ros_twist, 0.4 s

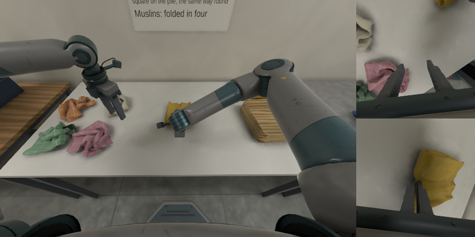R 573 -6 22, 57 0 -82, 82 0 57, 6. L 508 274 187, 0 0 -100, -51 -86 0, 58. Base. Head 0 49. Camera 134 2 584, 66 0 -75, 0 -100 0

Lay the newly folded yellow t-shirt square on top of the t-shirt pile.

right_twist: {linear: {x: -0.002, y: -0.001, z: 0.008}, angular: {x: 0.00, y: 0.00, z: 0.00}}
right_gripper: {position: 0.007}
left_twist: {linear: {x: 0.000, y: 0.000, z: 0.000}, angular: {x: 0.00, y: 0.00, z: 0.00}}
left_gripper: {position: 0.058}
cmd_vel: {linear: {x: 0.000, y: 0.000}, angular: {z: 0.000}}
head: {pan: 0.00, tilt: 0.00}
